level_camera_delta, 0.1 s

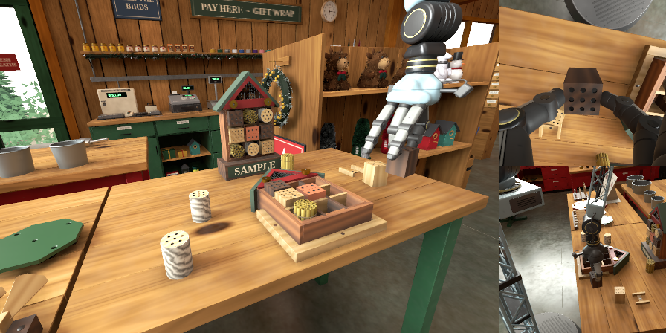R 398 165 583, -2 100 0, -86 -2 -50, 44, tips 0 -35 175, 30 110 168, 0 32 177, -30 109 168. Base. Camera 325, -2 33 94, 100 5 0

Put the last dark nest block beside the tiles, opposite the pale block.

R465472492499473499485t500523493i500492505m500467488r500493504
